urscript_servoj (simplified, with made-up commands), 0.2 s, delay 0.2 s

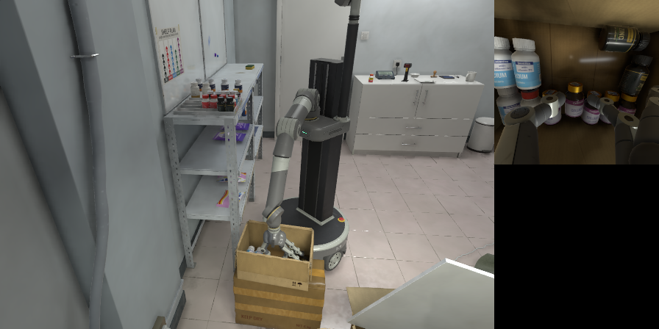R joints -30 90 -1 68 7 27 -119, 544 297 457, -4 6 -100, -64 76 7, 40, tips 0 -33 176, 30 124 158, 0 30 178, -30 124 157. Torso joints 739. Base. Camera 1325 1140 1577, -53 -72 -46, -80 60 -3
servoj([-0.5317, 1.5767, -0.0226, 1.1836, 0.1244, 0.4628, -2.0770])
rq_move(189)
set_thumb([0.000, -0.033, 0.176])
set_index([0.030, 0.124, 0.158])
set_middle([0.000, 0.030, 0.178])
set_ring([-0.030, 0.124, 0.157])
set_torso([0.739])
set_base([0.000, 0.000, 0.0000])

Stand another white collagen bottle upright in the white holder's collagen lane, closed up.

servoj([-0.5228, 1.5714, -0.0142, 1.1874, 0.1229, 0.4707, -2.0838])
rq_move(188)
set_index([0.030, 0.125, 0.157])
set_base([0.000, 0.000, 0.0001])
